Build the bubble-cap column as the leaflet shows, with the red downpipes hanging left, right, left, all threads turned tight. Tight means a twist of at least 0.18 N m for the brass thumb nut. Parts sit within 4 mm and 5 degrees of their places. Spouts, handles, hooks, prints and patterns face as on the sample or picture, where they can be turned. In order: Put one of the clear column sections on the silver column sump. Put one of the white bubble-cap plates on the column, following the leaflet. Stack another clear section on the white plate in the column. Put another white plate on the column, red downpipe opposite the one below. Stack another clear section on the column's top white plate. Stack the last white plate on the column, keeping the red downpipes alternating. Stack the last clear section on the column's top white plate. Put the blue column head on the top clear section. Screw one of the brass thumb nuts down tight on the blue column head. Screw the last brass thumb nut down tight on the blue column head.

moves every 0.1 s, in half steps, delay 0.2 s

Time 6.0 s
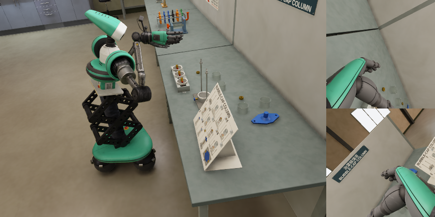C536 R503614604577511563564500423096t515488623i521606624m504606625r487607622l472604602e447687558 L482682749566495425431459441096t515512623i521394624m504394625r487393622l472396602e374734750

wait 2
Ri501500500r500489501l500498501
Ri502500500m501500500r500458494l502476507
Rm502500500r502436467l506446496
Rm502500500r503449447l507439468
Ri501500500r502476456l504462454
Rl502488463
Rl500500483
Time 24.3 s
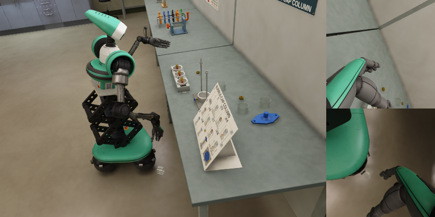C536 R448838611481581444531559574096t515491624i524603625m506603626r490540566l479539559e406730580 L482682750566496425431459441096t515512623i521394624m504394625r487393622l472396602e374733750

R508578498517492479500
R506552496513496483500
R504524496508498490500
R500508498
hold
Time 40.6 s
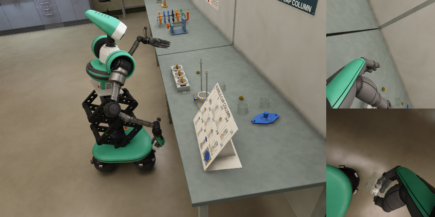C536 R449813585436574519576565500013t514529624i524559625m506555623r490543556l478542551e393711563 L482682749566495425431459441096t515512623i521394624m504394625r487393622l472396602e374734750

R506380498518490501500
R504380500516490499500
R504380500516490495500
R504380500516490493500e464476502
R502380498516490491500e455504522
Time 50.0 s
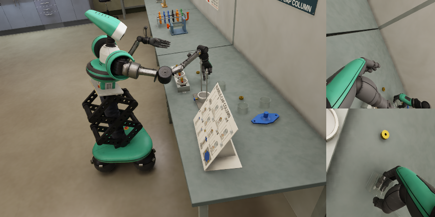C536 R554721644497584445531553579028t515523624i523567625m506564624r490542557l478541552e482686608 L482682750566495425431459441096t515512623i521394624m504394625r487393622l472396602e374734750

Rt500482500i500518500m501520500l501500503
Rt500482500i500518500m501519500r500500504l500500503
Rt501482499i500515501m500519500r500500502l500500502
Rt501489499i500512500m500513500r500500502
Rr500500502
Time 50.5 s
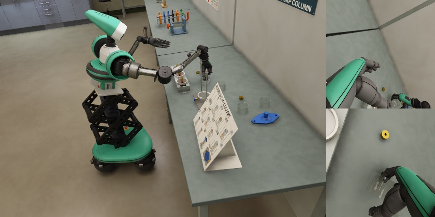C536 R554721644497584445531553579086t515495624i524597626m506596625r490541564l478540558e482686608 L482682750566495425431459441096t515512623i521394624m504394625r487393622l472396602e374734750

Rt500499500m500504500r500500502l501500501
Ri500501500
Rm500504500r500499501
Rl500499501
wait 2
R500502502m500504499
R500502504r499500500
hold
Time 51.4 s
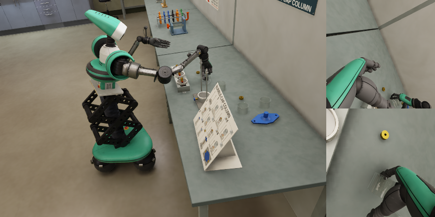C536 R553721645497584446531552579096t515490624i524603625m506602625r490540567l478539560e482686608 L482682750566495425431459441096t515512623i521394624m504394625r487393622l472396602e374734750

R500502504m499505500
R502500506r500501500
R502500506
R502498506
R500498506r500500499
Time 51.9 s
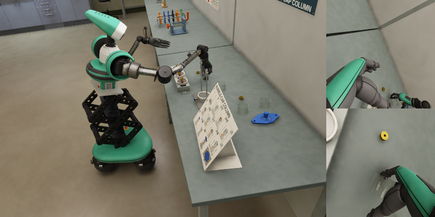C536 R554721646497584446531552579096t515490624i524603625m506603625r490540567l478539560e482686609 L482682750566495425431459441096t515512623i521394624m504394625r487393622l472396602e374734750

R500498506
R500498504
R500496504
R500496504
R502496504m500501499
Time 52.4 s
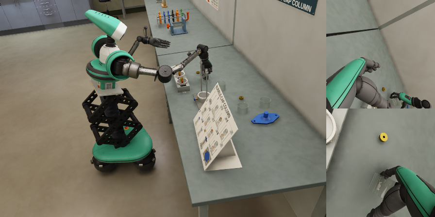C536 R554720647497584445531553579096t515490624i524603625m506606625r490540566l478539560e483685610 L482682750566495425431459441096t515512623i521394624m504394625r487393622l472396602e374734750

R502496504m500497500
R500496506m501497500
R500496506
R500496504
R500494504m500499500
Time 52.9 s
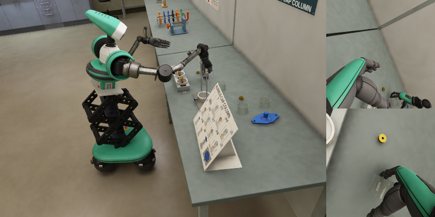C536 R554720648497584445531553579096t515490624i524603625m506604625r490540566l478539560e483685612 L482682750566495425431459441096t515512623i521394624m504394625r487393622l472396602e374734750

R500486506
R500474506
R502462508
R502452508
R502446510
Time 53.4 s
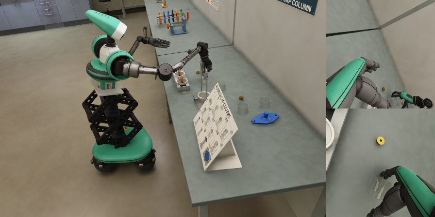C536 R554715650497584445531553579096t515490624i524603625m506603625r490540566l478539560e484682614 L482682750566495425431459441096t515512623i521394624m504394625r487393622l472396602e374734750

R502446510
R500454510
R500466506498502500500
R500482504
hold
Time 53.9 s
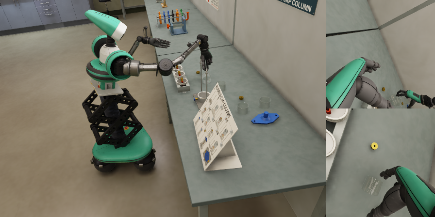C536 R555703652497584445531553579096t515490624i524603625m506603625r490540566l478539560e485676618 L482682750566495425431459441096t515512623i521394624m504394625r487393622l472396602e374734750

hold
R500486500
R500476500502502500500
R502478502506510502500
R506492502512522503500
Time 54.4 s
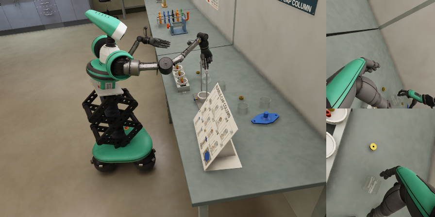C536 R555700652496584445531553579096t515490624i524603625m506603625r490540566l478539560e485674619 L482682750566495425431459441096t515512623i521394624m504394625r487393622l472396602e374734750

R510502502518530505500
R510506502520536505500
R508508502520536505500
R506508502520536503500
R506508502522536501500
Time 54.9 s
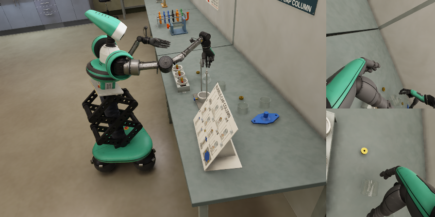C536 R556701654481590460549544575096t515490624i524603625m506603625r490540566l478539560e485673620 L482682750566495425431459441096t515512623i521394624m504394625r487393622l472396602e374734750

R506506504522536501500
R506506502522536501500e495520470
R504504502522536501500
R502502502524536499500
R500500504524534499500
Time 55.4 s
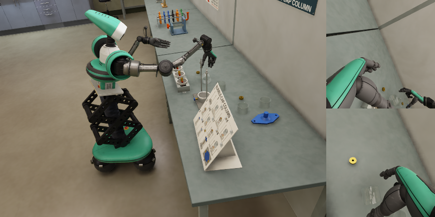C536 R557703655472595485571531563096t515490624i524603625m506603625r490540566l478539560e484678613 L482682750566495425431459441096t515512623i521394624m504394625r487393622l472396602e374734750

R500496504524534497500
R498494504524534497500
R498492502524534497500
R496492502524534497500
R496492504524534495500
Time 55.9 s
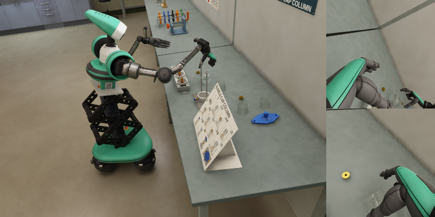C536 R557702657474596514588517544096t515490624i524603625m506603625r490540566l478539560e481687605 L482682750566495425431459441096t515512623i521394624m504394625r487393622l472396602e374734750

R494490502524534493500
R494490502524534493500
R494492500526532493500
R496496498526532493500
R496498496528532493500
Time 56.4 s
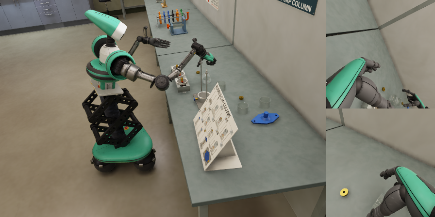C536 R557699659488591540598505518096t515490624i524603625m506603625r490540566l478539560e476696596 L482682750566495425431459441096t515512623i521394624m504394625r487393622l472396602e374734750

R496502494528530491500
R496508492528528491500e464532462
R497514488528528491500
R499520484530528491500
R499528480534524491500
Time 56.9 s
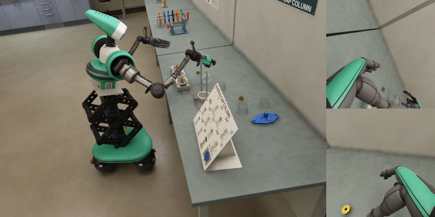C536 R557700658509579561600495492096t515490624i524603625m506603625r490540566l478539560e467704587 L482682750566495425431459441096t515512623i521394624m504394625r487393622l472396602e374734750

R499534476536522492500
R497538470538518494500
R498538464538512496500
R496534464536506500500
R495526466530502503500
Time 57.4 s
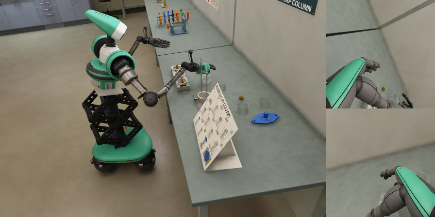C536 R557707652525556579596495473096t515490624i524603625m506603625r490540566l478539560e453716582 L482682750566495425431459441096t515512623i521394624m504394625r487393622l472396602e374734750

R495514480518500503500
R498504492
hold
hold
R500518500t500506501i500496500m500494500
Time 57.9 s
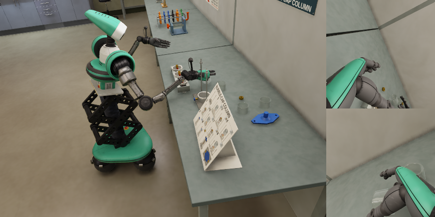C536 R556710648525544586596499472096t515490624i524603625m506603625r490540566l478539560e447719580 L482682750566495425431459441096t515512623i521394624m504394625r487393622l472396602e374734750

R500536500502502502500
R500552500i500496500
R500552500t500504500i500499500
R500544500500502500500t500509501i500496501m500496500r500500498l501501498
R498532500t500499500i500499500m500500501r501500500l501500500
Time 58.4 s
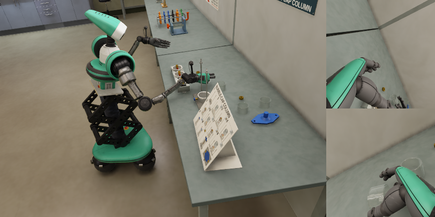C536 R557719648526544586596501471087t515497625i524598626m506598625r490540566l478539560e445722581 L482682750566495425431459441096t515512623i521394624m504394625r487393622l472396602e374734750

R498516500t500497500r500500501
R500506500m500502500r500500501l500500501
hold
hold
hold
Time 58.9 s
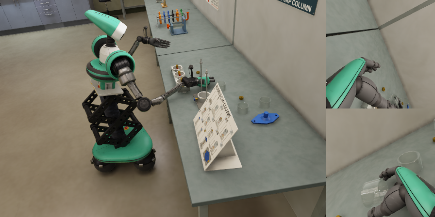C536 R556724648526544586596501470087t515496625i524597626m506598625r490540566l479539560e444723582 L482682750566495425431459441096t515512623i521394624m504394625r487393622l472396602e374734750

hold
hold
R500496500
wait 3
Rt500501500i500498500m500497500
Rt500507500i500492500m500492500
Rt500510500i500489500m500488500
Rt500510500i500489500m500488500
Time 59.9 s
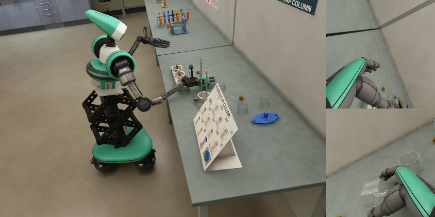C536 R557723648526544586596501470081t515498625i524594626m506594625r490540566l479539560e444723582 L482682750566495425431459441096t515512623i521394624m504394625r487393622l472396602e374734750

Rt500509499i500490500m500489500
Rt500497500i500496500m500501500
Rt500502500i500500499m500499500
Rt500513500i500497500m500496499r500500498l500500498
Rt501523499i499493499m500490498r500500497
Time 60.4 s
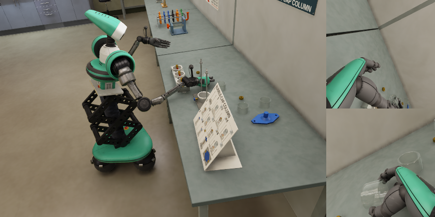C536 R557723648526544586596500470068t515502625i524583625m506587626r490540566l479539560e444723582 L482682750566495425431459441096t515512623i521394624m504394625r487393622l472396602e374734750

Rt501523499i499491500m500489498r500500497l501500497
R498498500t501523498i499488499m500487498r500500497
R498486500m500487498r500500497l501501497
R496472500498498500500r500500497
R486456497492494500500r500500497l500500498
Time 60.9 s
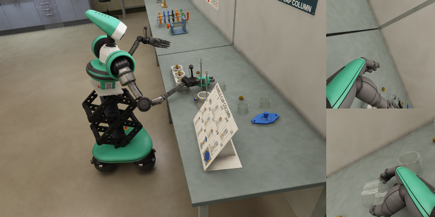C536 R556723648526544586596501470064t515506625i524583625m506586625r490540562l479539556e444723582 L482682750566495425431459441096t515512623i521394624m504394625r487393622l472396602e374734750

R470448495484490499500r500500497l500500498
R452440490476486499500
R441434485470480497500r500501498l500501498
R433436481466478497500
R431440475464478496500
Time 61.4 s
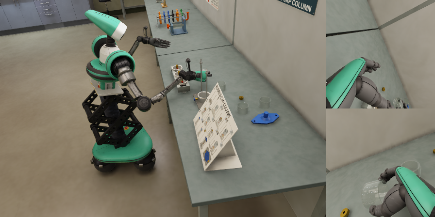C536 R548710646519556580598496480064t515506624i524583625m506585625r490540558l479540553e445716574 L482682750566495425431459441096t515512623i521394624m504394625r487393622l472396602e374734750

R429450469464478494500r499501499l500501499
R430460461464478494500
R432472451464478492500
R436480443464480492500t501523498r500501499
R441488435464480490500
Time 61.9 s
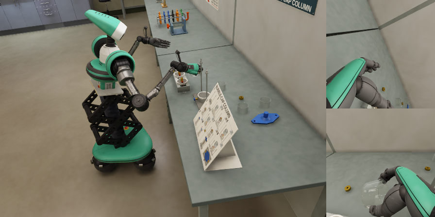C536 R530699637509578562599488500064t515506624i524583625m506585625r490542557l478542551e440706563 L482682750566495425431459441096t515512623i521394624m504394625r487393622l472396602e374734750

R449494430462480490500
R459500424462480488500
R471504419464482489500
R486506413465482486500
R500508412465482487500
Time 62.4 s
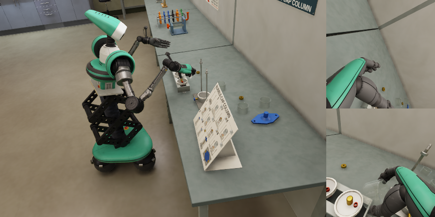C536 R518698619509593537596482521064t515506624i524583625m506585625r490542556l478542551e431708560 L482682750566495425431459441096t515512623i521394624m504394625r487393622l472396602e374734750

R516506417465482485500
R529506423467484485500
R541504432467484483500
R546504444467484483500
R552502458467484481500
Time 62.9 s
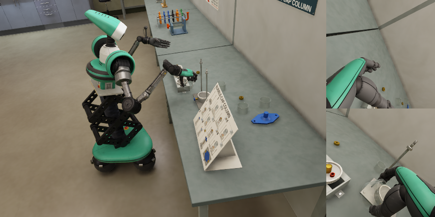C536 R523700598518598510589479540064t515506624i524583625m506585625r490542556l478542551e429707559 L482682750566495425431459441096t515512623i521394624m504394625r487393622l472396602e374734750

R555502472467484479500
R559502486467484477500
R558502498469486477500e518470491
R550500508475488481500
R538500510481490483500
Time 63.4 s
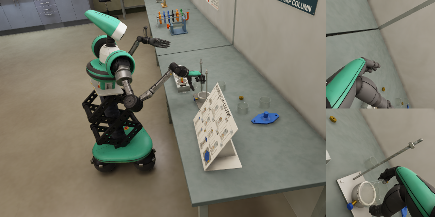C536 R538701590536592486578479558064t516506624i524583625m506585625r490542556l478542551e433700557 L482682749566496425431459441096t515512623i521394624m504394625r487393622l472396602e374734750

R522500509
R508500504496498496500
hold
hold
hold
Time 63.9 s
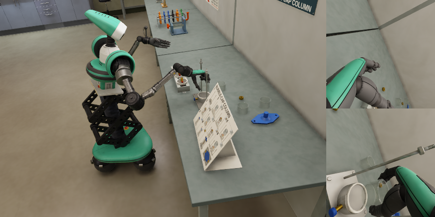C536 R544701591543588480574479564064t516506624i524583625m506585625r490542556l478542551e435697556 L482682749566495425431459441096t515512623i521394624m504394625r487393622l472396602e374733750

R500512500
R500526502
R500540502498500502500
R498542502
R498534500
R498524500
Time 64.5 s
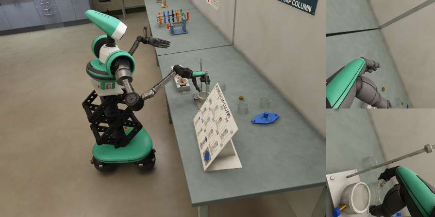C536 R544707592542588479574480564064t516506624i524583625m506585625r490542556l478542551e434700557 L482682749566496425431459441096t515512623i521394624m504394625r487393622l472396602e374733750

R500516500
R500514500
hold
hold
hold
